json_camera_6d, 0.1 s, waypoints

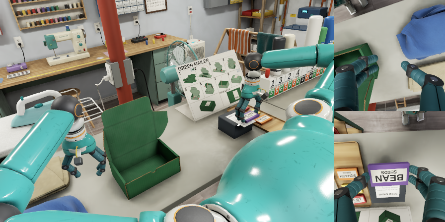R 354 16 1019, 8 87 48, -84 32 -44, 77, tips 0 -48 145, 12 46 147, -12 46 147. L -244 187 731, 4 82 57, -97 17 -17, 47, tips 0 33 145, 12 -31 146, -12 -31 146. Base. Camera 674, -9 -86 -49
{"right": {"position": [0.354, 0.016, 1.019], "rotation": [0.535, 0.369, -0.760, -0.841, 0.316, -0.438], "gripper": 0.077, "thumb": [0.000, -0.048, 0.145], "index": [0.012, 0.046, 0.147], "middle": [-0.012, 0.046, 0.147]}, "left": {"position": [-0.244, 0.187, 0.731], "rotation": [0.237, 0.550, -0.801, -0.971, 0.170, -0.171], "gripper": 0.047, "thumb": [0.000, 0.033, 0.145], "index": [0.012, -0.031, 0.146], "middle": [-0.012, -0.031, 0.146]}, "base": [0.000, 0.000, 0.000]}

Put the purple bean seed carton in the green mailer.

{"right": {"position": [0.289, 0.034, 1.000], "rotation": [0.532, 0.369, -0.762, -0.844, 0.306, -0.441], "gripper": 0.063, "thumb": [0.000, -0.038, 0.145], "index": [0.012, 0.039, 0.147], "middle": [-0.012, 0.039, 0.147]}, "left": {"position": [-0.244, 0.187, 0.731], "rotation": [0.244, 0.550, -0.799, -0.969, 0.171, -0.178], "gripper": 0.050, "thumb": [0.000, 0.034, 0.146], "index": [0.012, -0.033, 0.146], "middle": [-0.012, -0.033, 0.147]}, "base": [0.000, 0.000, 0.000]}
